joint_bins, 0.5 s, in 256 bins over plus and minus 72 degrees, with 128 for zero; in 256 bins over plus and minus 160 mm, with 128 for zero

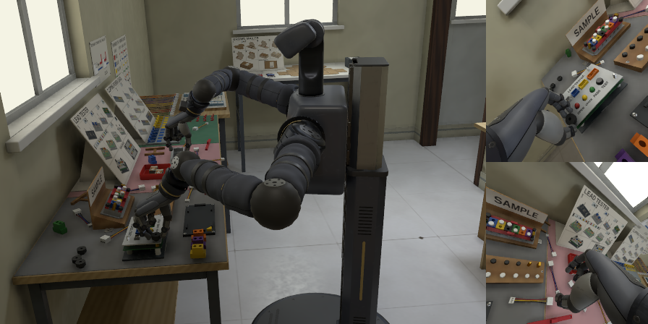R joints 103 30 -87 119 -112 100 -81, 486 -76 163, 0 0 -100, 97 -25 0, 29, tips 15 16 124, 15 78 126, 6 43 74, -10 40 66, -22 39 60. L joints 120 89 -122 134 -119 63 -128, 432 332 71, 0 0 -100, -100 1 0, 22, tips 15 -29 124, 24 -67 126, 6 -64 125, -10 -43 56, -22 -42 51. Torso joints 533. Base. Camera 10 1351 659, 17 -92 -35, -99 -17 -4

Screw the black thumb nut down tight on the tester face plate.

128 128 128 128 128 128 128 78 128 128 128 128 128 128 128 128 128 128 128 128 128 128 128 114 90 139 126 127 190 243 73 128 129 128 128 127 128 128 126 128 128 130 131 128 129 131 128 128 128 128
